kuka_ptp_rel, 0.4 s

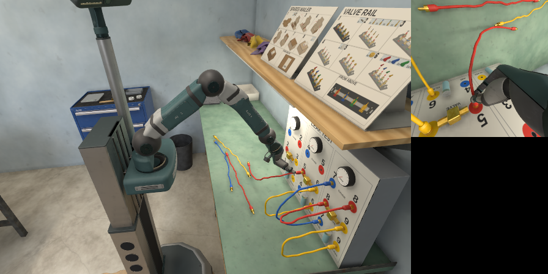R joints -6 46 98 4 -116, 696 29 194, 71 -47 -53, -5 72 -70, 0, tips 16 38 126, 17 54 126, 7 45 62. Torso joints 780. Base. Camera 264 -769 909, 3 86 -52, 100 -7 -6

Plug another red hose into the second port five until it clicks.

PTP_REL {A1 0.07, A2 1.25, A3 -2.57, A4 1.33, A5 -0.06}
